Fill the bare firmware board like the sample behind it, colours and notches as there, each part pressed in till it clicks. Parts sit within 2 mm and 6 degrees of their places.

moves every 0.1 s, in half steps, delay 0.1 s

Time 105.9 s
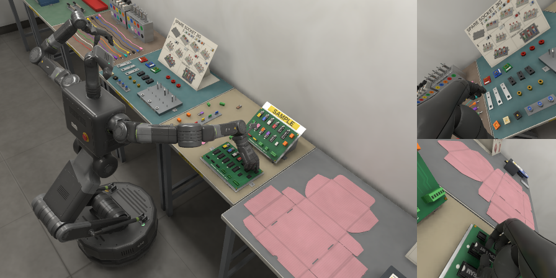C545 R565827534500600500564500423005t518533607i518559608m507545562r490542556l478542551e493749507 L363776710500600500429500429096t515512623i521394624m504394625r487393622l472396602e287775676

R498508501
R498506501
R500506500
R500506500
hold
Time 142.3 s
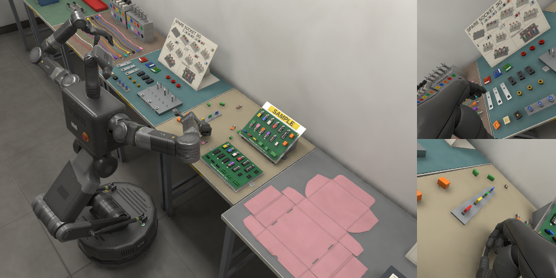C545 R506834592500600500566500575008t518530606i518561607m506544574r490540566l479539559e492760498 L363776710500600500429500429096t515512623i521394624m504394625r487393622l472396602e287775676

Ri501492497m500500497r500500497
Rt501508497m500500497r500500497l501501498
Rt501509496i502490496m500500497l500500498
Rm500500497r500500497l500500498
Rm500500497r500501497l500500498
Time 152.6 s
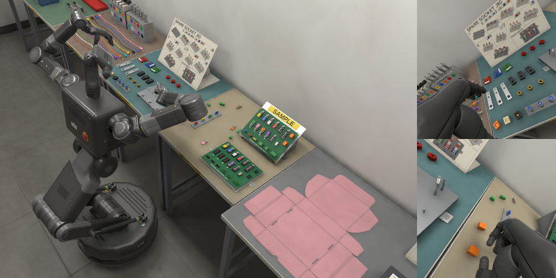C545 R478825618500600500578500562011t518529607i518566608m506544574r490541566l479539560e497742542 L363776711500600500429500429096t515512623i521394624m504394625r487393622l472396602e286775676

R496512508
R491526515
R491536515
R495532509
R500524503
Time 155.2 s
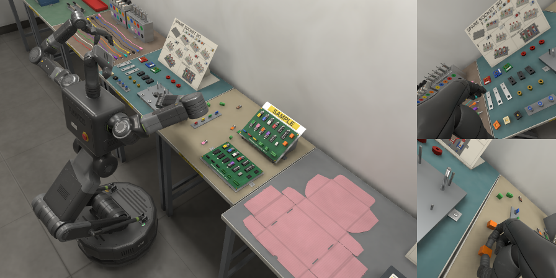C545 R476833621500600500578500562004t518533606i518559608m507544566r490541559l479541553e497745549 L363776711500600500429500429096t515512623i521394624m504394625r487393622l472396602e286775676

R507454492
R524448475500510500500i502491495m500501499r500501499l500501499
R548454451500522500500e498490424
R570470430500534500500
R584486419500538500500
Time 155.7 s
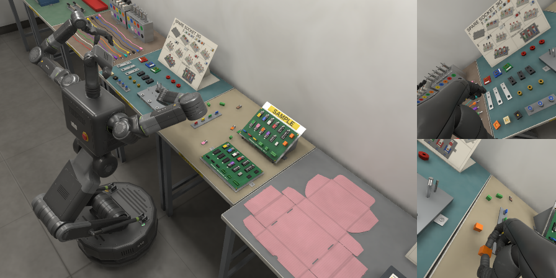C545 R483823615500600500584500554004t518533606i519559608m507545563r490542556l478542551e496742535 L363776711500600500429500429096t515512623i521394624m504394625r487393622l472396602e287775676

R588494415500540500500
R589498413500540500500
R587500414500542500500e493538415
R588500415500542500500e491544419
R588500415499542498500
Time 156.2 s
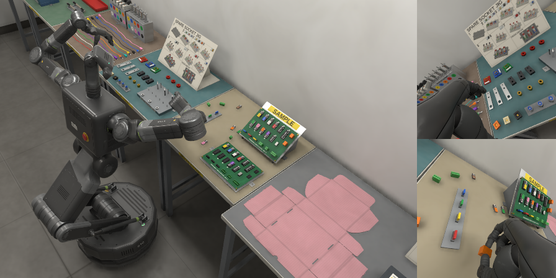C545 R505822594500600501598500521004t518533606i519559608m507545563r490542556l478542551e495750511 L363776710500600500429500429096t515512623i521394624m504394625r487393622l472396602e287775676

R587500414497540500500
R588498415499540498500
R588498415499540498500
R588500415499542498500
R587500417499540498500
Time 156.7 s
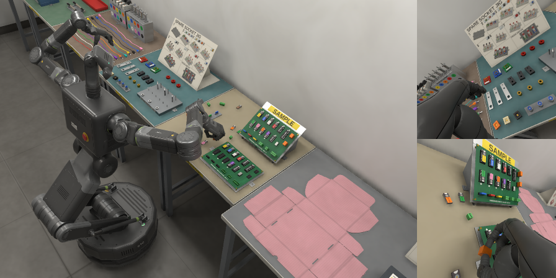C545 R528822572500600500599500485004t518533606i519559608m507545563r490542556l478542551e491760497 L363776710500600500429500429096t515512623i521394624m504394625r487393622l472396602e287775676

R587498417499540498500
R585498418500540500500e496524485
R587498417500542500500
R588500415499542498500
R588498418499540498500
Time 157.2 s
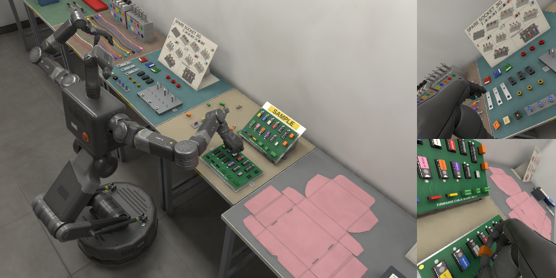C545 R548822553499600501589501454004t518533606i519559608m507545563r490542556l478542551e490764494 L363776710500600500429500429096t515512623i521394624m504394625r487393622l472396602e287775676

R587498419499540498500
R579500426499536498500
R566504436499532498500
R552508453499524498500
R534518469499516498500
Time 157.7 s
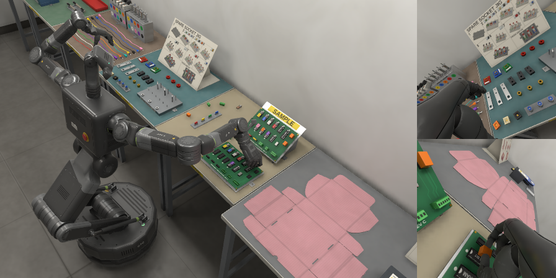C545 R570823532499600501567501426004t518533606i519559608m507545563r490542556l478542551e494761501 L363776710500600500429500429096t515512623i521394624m504394625r487393622l472396602e287775676

R516518485
hold
R500500500
hold
hold
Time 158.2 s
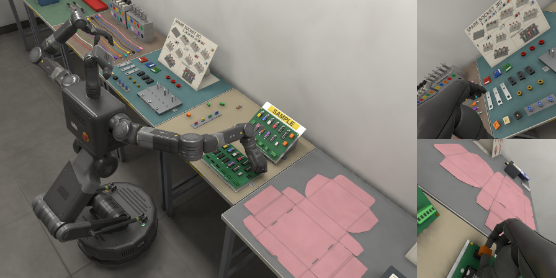C545 R574826529500600500564500423004t518533606i519559608m507545563r490542556l478542551e494761503 L363776710500600500429500429096t515512623i521394624m504394625r487393622l472396602e287775676

hold
hold
R498498501
R497498503
hold
R498498501
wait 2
R500500500500504500500
R500504503500508500500
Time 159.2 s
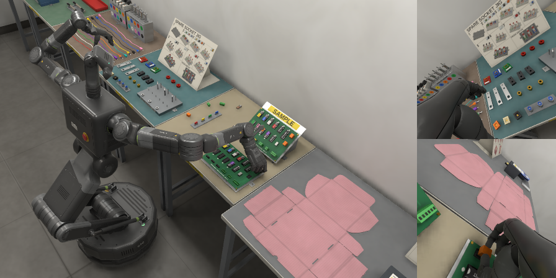C545 R573826529500600500564500423004t518533606i519559608m507545563r490542556l478542551e494761503 L363776710500600500429500429096t515512623i521394624m504394625r487393622l472396602e287775676

R500506503
R498506501
R500506500
R500506500
R500502500
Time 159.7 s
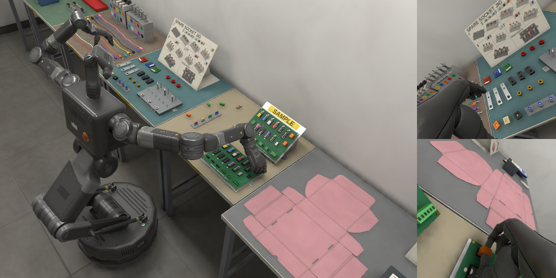C545 R573828530500600500561500421004t518533606i519559608m507545563r490542556l478542551e495761504 L363776710500600500429500429096t515512623i521394624m504394625r487393622l472396602e287775676

hold
hold
Rt501504499i501495498
Rt499500500i500499500
Rt500499500i500501500
Rt500498500i500502500
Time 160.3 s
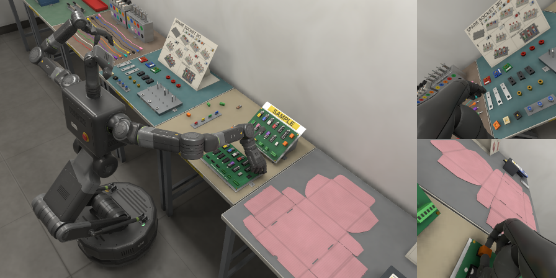C545 R573828530500600500561500421005t518533607i519560608m507545563r490542556l478542551e495761504 L363776710500600500429500429096t515512623i521394624m504394625r487393622l472396602e287775676

R500498500500502500500t501497500i500503499
Rt500498500
Rm500500501r500500501l500500501
Rt499501500i499501500m500499505r500499502l501498503
R498492501t500501500m500498507r500498506l501497504
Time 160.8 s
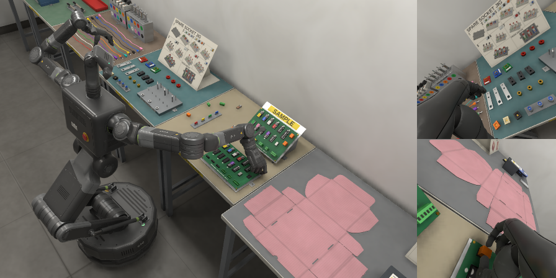C545 R574828530500600500560500420009t518530607i518563607m507544564r490542557l478542552e495761505 L363776710500600500429500429096t515512623i521394624m504394625r487393622l472396602e287775676

R498480501m500499507r500499504l500499503
R498476501t500501499i500499500m500500507r500499507l500499506
Rt500504498i500496499m500501503r500500504l500499504
R497496500t500505500i501495500m500500503r500500504l501499504
R496498501
